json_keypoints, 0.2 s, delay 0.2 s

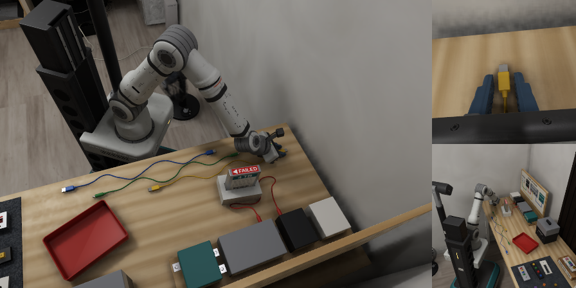R 666 18 15, 62 45 -64, 58 -81 0, 26. Base. Camera 499 -635 940, -7 55 -84, 96 26 9
{"arm": {"points": [591.6, -36.0, 92.2, 653.0, 36.6, 15.6, 679.6, -0.4, 15.4]}, "base": [0.0, 0.0, 0.000]}

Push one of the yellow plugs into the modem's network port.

{"arm": {"points": [591.7, -35.9, 92.0, 660.6, 26.4, 15.3, 672.3, 10.2, 15.3]}}
